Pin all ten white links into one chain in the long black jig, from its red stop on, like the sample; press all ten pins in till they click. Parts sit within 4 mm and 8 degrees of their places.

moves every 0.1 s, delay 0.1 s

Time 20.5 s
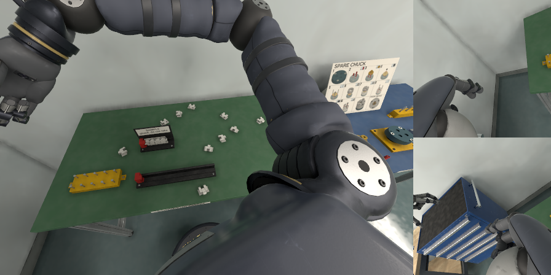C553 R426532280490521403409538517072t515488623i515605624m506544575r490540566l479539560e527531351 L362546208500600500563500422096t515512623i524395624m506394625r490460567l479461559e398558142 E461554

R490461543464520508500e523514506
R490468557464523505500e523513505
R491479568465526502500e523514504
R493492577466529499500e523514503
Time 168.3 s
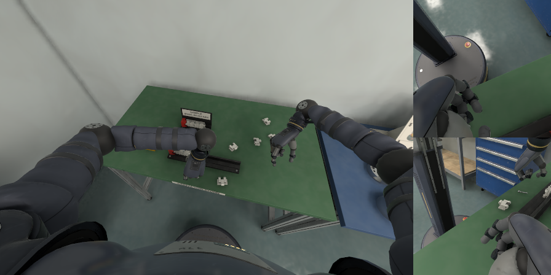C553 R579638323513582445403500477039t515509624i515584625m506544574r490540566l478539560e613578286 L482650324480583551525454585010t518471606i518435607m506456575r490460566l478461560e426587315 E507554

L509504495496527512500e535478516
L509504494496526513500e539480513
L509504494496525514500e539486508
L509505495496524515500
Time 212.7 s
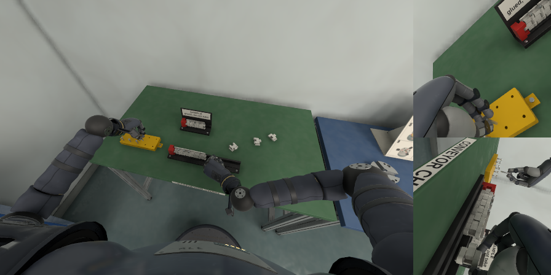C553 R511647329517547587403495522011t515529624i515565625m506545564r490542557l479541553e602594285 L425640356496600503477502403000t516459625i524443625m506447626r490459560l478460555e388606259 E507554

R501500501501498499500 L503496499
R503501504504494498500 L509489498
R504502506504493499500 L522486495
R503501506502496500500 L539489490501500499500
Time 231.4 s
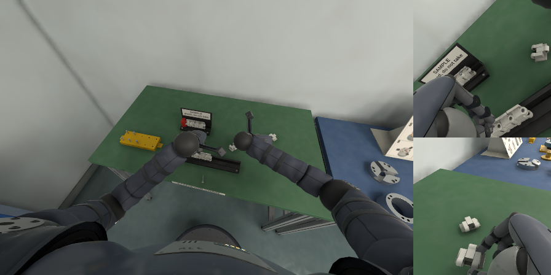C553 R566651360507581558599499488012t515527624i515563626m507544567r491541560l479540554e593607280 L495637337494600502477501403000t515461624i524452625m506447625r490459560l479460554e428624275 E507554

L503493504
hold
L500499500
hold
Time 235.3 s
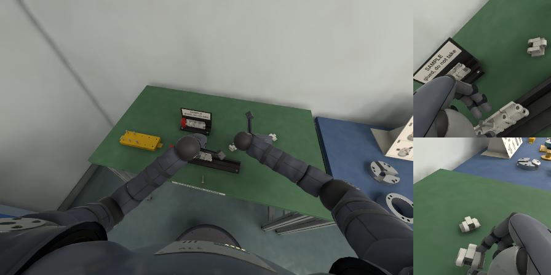C553 R566651360507581558599499488012t515527624i515563626m507544567r491541560l479540554e593607280 L495644338494600502477501403026t515474624i524432625m506433625r490460565l479461559e428625273 E507554

L500499499
L500492499
L500485499
L500484497
L500488493500500499500
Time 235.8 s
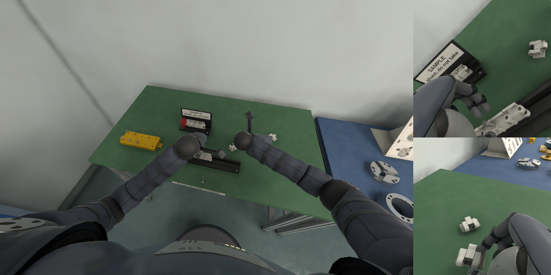C553 R566651360507581558599499488012t515527624i515563626m507544567r491541560l479540554e593607280 L495641337494600502477501403027t515474624i524433625m506433625r490460566l479461559e428625274 E507554

L500494489
L501500487501500498500
Rt502506499r499501499 L501505491
L500507496
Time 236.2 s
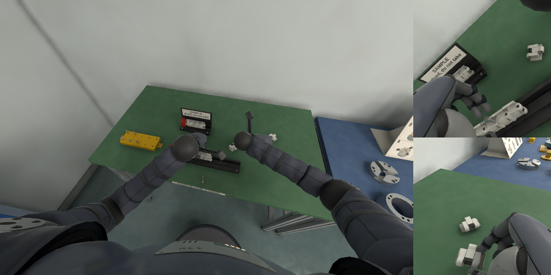C553 R566651360507581558599499488012t515527624i515563626m507544567r491541560l479540554e593607280 L495638333496600503477502403027t515474624i524433625m506433625r490460566l479461559e428625272 E507554

L500508499
R500499500500499500500 L500509500
R499491500498496500500 L500510500m500498501
R498483499495492500500 L499511499m500497502
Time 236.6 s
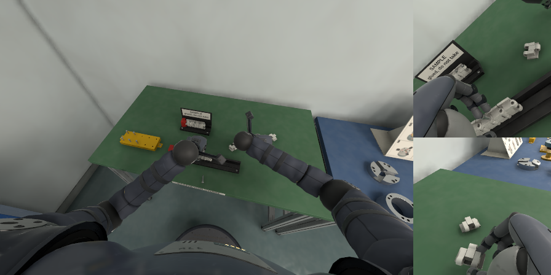C553 R566651360507581558599499489011t517527625i515563626m507544567r490542560l479540554e593607280 L495641333497600504477503403025t515474624i524433625m506435623r490460566l479461559e427626270 E507554

R494482497491485499500 L499511500m500496502
R490487494487478499500e518485501 L500511500m500496503e496499499
R488490492486475498500e518484502 L499512499m500494504
R486492492485475496500t499506498i500494498m500500499e515485503 L499513499m500493505
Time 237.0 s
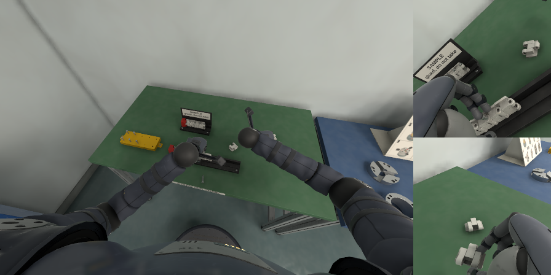C553 R563645358497588548599498510011t517527625i515563626m507544567r490542560l479540554e599603280 L495643333497600504477504403025t515474624i524433625m506437622r490460566l479461559e426626270 E507554

R484495492485474495500t499505499l500500499e510487505 L499513500m500491506
R484495493486474494500e508487506 L499508501m500492504
R485496492487474492500e505487507 L499503499m500492504
R484496492488474491500i501495499e503488508 L499498499m501491504
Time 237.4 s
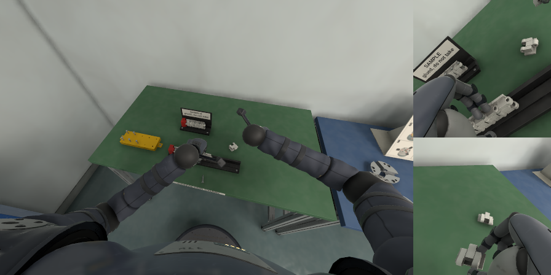C553 R556642353489596525588497547012t516527624i515563625m507544567r490542559l478540554e604597282 L495645333497600504477503403025t515474624i524433625m506436624r490460566l479461559e425626269 E507554

R483498492489474490500e500489509 L499491500m501491504
R483498491490474489500e499489509 L498485502
R483498491491475488500e497489510 L493483503m500502499
R483498490492475487500e495490511 L485487504m500506497
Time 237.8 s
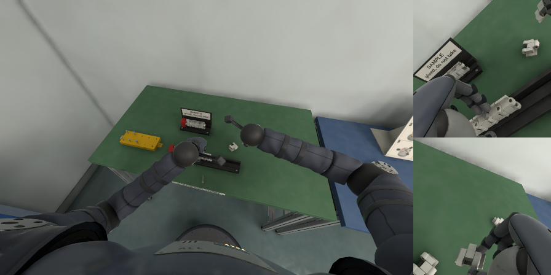C553 R550641348499600506563496578012t516527625i515563626m507544567r490542559l478540554e605592285 L495642333496600503477502403030t515474624i524433625m507426629r490460566l479461559e426626270 E507554

R482499489494474487500e495490511 L470493509
R482500489495474486500 L457499514
R482500489496474486500 L450502516
R483500489498475486500 L448503516
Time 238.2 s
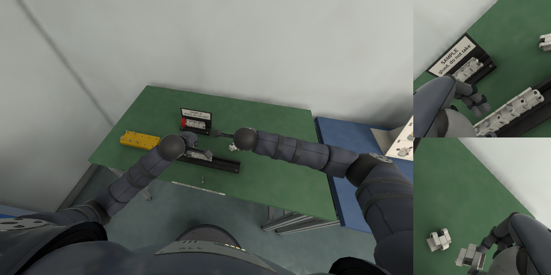C553 R543641344518598499528495596012t516527625i515563626m507544567r490542559l478540554e602588290 L483638336496600503477502403027t515474624i524433625m507432626r490460566l479461559e417623270 E507554

R483500488499475485500 L448502516
R483500487501474485500 L449502516
R483501487502474486500e495492508 L449503517
R484501487504475486500e494491509 L448503517
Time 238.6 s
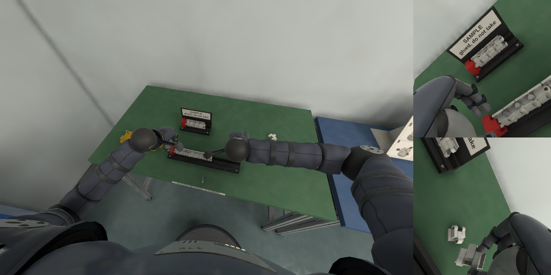C553 R536640339538592509489495599012t516527625i515563626m507544567r490542559l478540554e599585294 L461639343496600503477502403027t515474624i524433625m507432626r490460566l479461559e400615266 E507554

R484501487505475486500 L448503516
R484501486506474487500 L448503516
R485501485507474488500 L448503517
R485501485509475488500t501506498i501494498e497494505 L450503516
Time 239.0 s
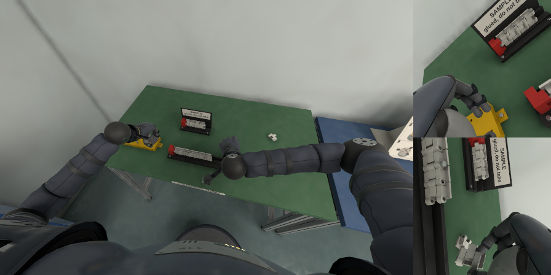C553 R530640334549581532452494587012t516527625i515563626m507544567r490542559l478540554e597582297 L438641351497600503477502403027t515474624i524433625m507432626r490460566l479461559e388605261 E507554

R485501486510475489500e496492506 L454504515
R486501486511474490500e498492504 L460506513
R487503486512474492500t500506499i500495499e501494502 L474510508
R488504487512475493500e503497500 L488511503
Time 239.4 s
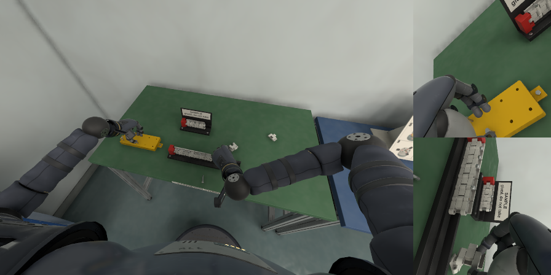C553 R523640329543566561421494562012t516527624i516563625m507544567r490542559l478540554e596579299 L419643357497600503477502403027t515474624i524433625m507432626r490460566l479461559e381598260 E507554

R491508491512477494500e509505493 L497508500
R494512495511480496500e515513485 L500503500
R498515500507486498500t500506499i501492498e516516482
R501516504504492499500t500507499i501491498m500500499r500500499l500501499e513514484
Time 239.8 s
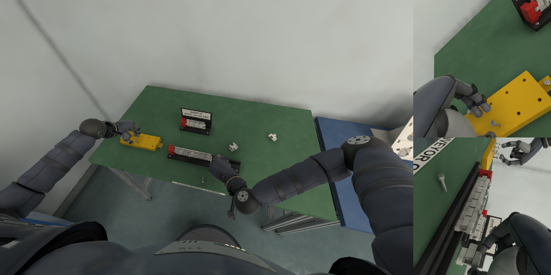C553 R518642326524550584405494530011t516528624i515564626m507544567r490542559l478540554e599581296 L415646358497600503477502403027t515474624i524433625m507432626r490460566l479461559e381598259 E507554

R501510504t500508498i501490497m500500498r500501498e507509490
Rt500505499i501494499
Rm499500500r500501500
Rt500506499i501495499m500500501r500499501l501500501
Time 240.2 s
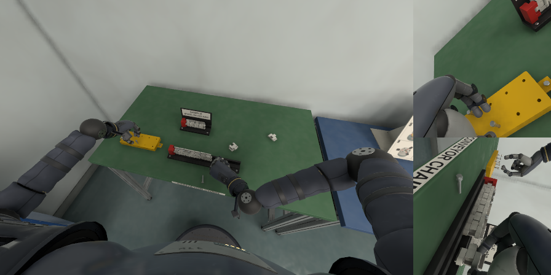C553 R517647327518546587403494523011t516527624i515563626m507544565r490542558l478541553e602585292 L415646358496600503477502403027t515474624i524433625m507432626r490460566l479461559e381598259 E507554

R501500501500500500500
R501501503502498498500
R500502504504497496500e501504497
R500501505503498497500e503506494
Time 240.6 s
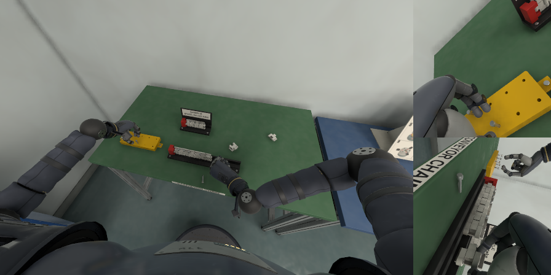C553 R518647328518545587403495522011t516527625i515563626m507544566r490541559l479541553e602585292 L415646358496600503477502403027t515474624i524433625m507432626r490460566l479461559e381598259 E507554

R501501505e504505494
R502502504
R501504502
R500505501499500500500
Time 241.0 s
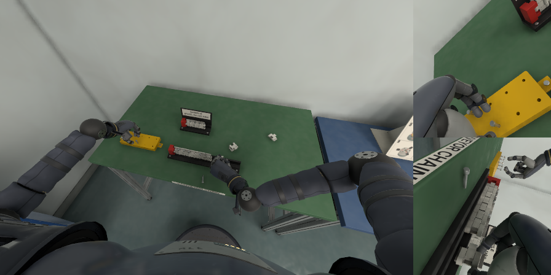C553 R518647330517542589402497520011t516527625i515563626m507544566r490541559l479541553e603587290 L415646358496600503477502403027t515474624i524433625m507432626r490460566l479461559e381598259 E507554

R500504500498500501500
R500503500497500501500
R500502501496500501500
R500501501496500501500
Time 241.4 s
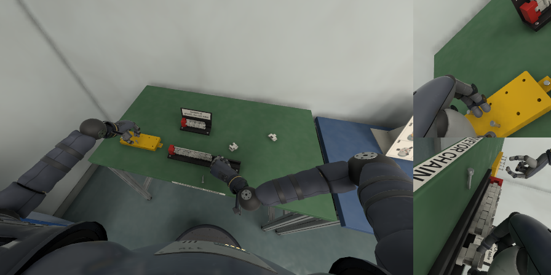C553 R518649330517545588402497521011t516527625i515563626m507544566r490541559l479541553e603587290 L415646358496600503477502403027t515474624i524433625m507432626r490460566l479461559e381598259 E507554

hold
hold
Rt500504499m500500501 L500504500t500498500i500504500m500505499
R500501499t500502500i500498500 L500508500t500497500i500505500m500506499
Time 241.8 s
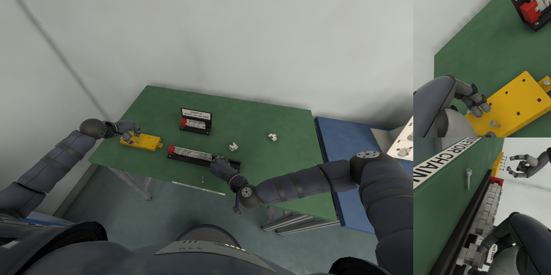C553 R518650330517548586402496521011t515527625i515563626m507544566r490541559l479541553e604586290 L415646358496600503477502403027t515474624i524433625m507432626r490460566l479461559e381598259 E507554

Rt500499500i500501500m500500499 L500511500499500501500m499505500
R500500499500499500500t500498500i500502500m500500499 L500511500t500497500i500505500m499504500
R501500499496492499500t500496500i500503500 L501508500500500500500t500497500i500505500m500504500
R502500499493485498500t500495500i500504500 L501505500t500497500i500505500m500505500
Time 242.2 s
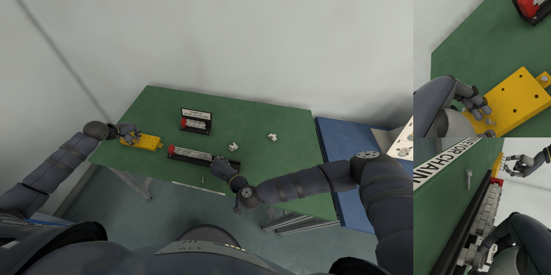C553 R518650330516548586402496520013t515526625i515565626m507544565r490541559l479541553e604586290 L415650358496600502477501403019t515471624i524438625m506438625r490460566l479461559e382599259 E507554

R503503499491481498500t500493500i500510499m500500502r500500502l500500502e515471503 L500502500t500497500i500505500m500504500
R503507499491481499500t500496500i500510499r500500503l500500503 Lt500497500i500505500m500505500
R503508499491481499500i501508499m499500506r500500504l500498505 Lt500496500i500505500m500505500
R502508498491482499500i501503499m499500506l501498503 Lt500496500i500505500m500505500
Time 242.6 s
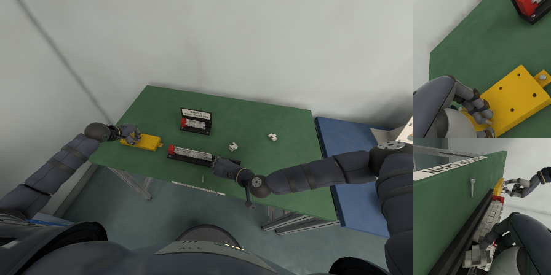C553 R518651329496557582400500496025t515520625i514575626m507544567r490541561l478541555e610576291 L415651358496600503477502403009t515468624i524444626m506443625r490460566l479461559e382600259 E507554

R497504500494488499500i500499500m499500506r500500502l501499503 Lt500496500i500504500m500505500
R492502503i500497500m500500503r500500502 Lt500496501i500501500m500500499
R488500504i500496501l500500501 Lt500499500i499502499m500501499
R487499504i500497500r500499501 Lt500496498i499504498m500503498r500499499l500499499
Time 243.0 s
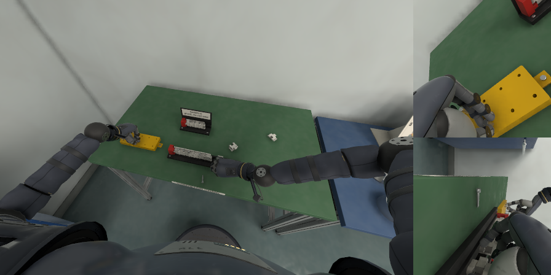C553 R516654329483564575402500478025t515520625i515577625m506544574r490541564l479539559e610573291 L415651358496600503477502403002t515464625i524448626m506447626r490460566l479461559e382600259 E507554

R487499504r500499501e487497511 L500497499r500500497l500500498
R488500503 L500492500t500497499i499504499l500500497
R491500502 L500486500r500500497l500500497
R493500502 L501482500i499502499
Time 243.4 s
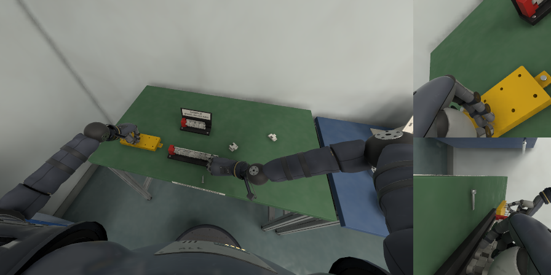C553 R511654330483564575402500478024t516520625i515574625m506544574r490540565l479539559e605573295 L415650358496600502477501403001t515464624i524449625m507448625r490460563l479461557e382599259 E507554

R495499502 L501477500t501496499m500502500r500499498l500499499
R498500501t498499499 L500476500
R504500499 L500484500
R509498498 L500495500
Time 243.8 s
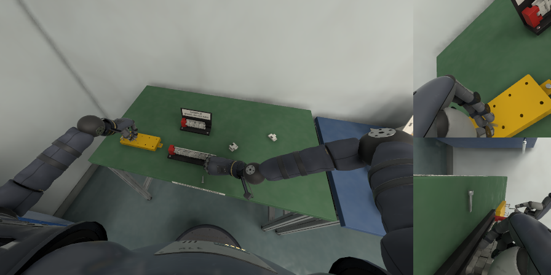C553 R509654331483564575402500478024t516519625i515574625m506544574r490540566l479539559e603573297 L415641358496600503477502403001t515464624i524449625m507448626r490459561l478460555e379596260 E507554

R512492494
R511486491 L500500500
R507489493
Rt501500501
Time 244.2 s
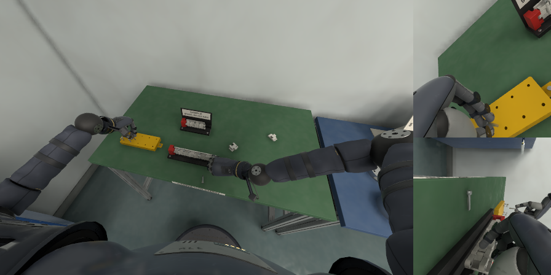C553 R513651328483564575402500478025t514519624i515574625m506544574r490540566l479539559e608570294 L415640358496600503477502403001t515464624i524449625m507448626r490459561l478460555e379595260 E507554

hold
hold
R505491498499502500500t501497500i500503500 L503496499
R511482496497505499500t500497500 L507492498
